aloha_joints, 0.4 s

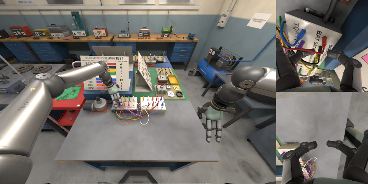R joints 128 72 -125 129 -84 8 -36, 395 -363 198, 1 0 -100, -100 0 -1, 22, tips 0 -21 129, 23 102 129, 0 19 131, -23 102 129. L joints 89 23 -105 55 -68 19 -40, 676 170 91, 1 -25 -97, 97 25 -5, 28, tips 0 21 129, 23 -102 129, 0 -24 130, -23 -103 129. Torso joints 854. Base. Head 0 44. Camera 138 -1 684, 72 0 -70, 0 -100 0
[1.552, 0.402, -1.828, 0.961, -1.179, 0.340, -0.699, 0.22, 0.000, 0.021, 0.129, 0.023, -0.102, 0.129, 0.000, -0.024, 0.130, -0.023, -0.103, 0.129, 2.229, 1.257, -2.189, 2.249, -1.459, 0.146, -0.632, 0.18, 0.000, -0.021, 0.129, 0.023, 0.102, 0.129, 0.000, 0.019, 0.131, -0.023, 0.102, 0.129, 0.854, 0.000, 0.000, 0.000, -0.001, 0.768]

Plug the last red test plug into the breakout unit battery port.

[1.698, 0.529, -1.831, 1.267, -1.253, 0.320, -0.582, 0.17, 0.000, 0.021, 0.129, 0.023, -0.102, 0.130, 0.000, -0.018, 0.131, -0.023, -0.103, 0.129, 2.236, 1.257, -2.185, 2.252, -1.465, 0.153, -0.630, 0.17, 0.000, -0.022, 0.129, 0.023, 0.102, 0.130, 0.000, 0.019, 0.131, -0.023, 0.102, 0.129, 0.851, 0.000, 0.000, 0.000, -0.003, 0.769]
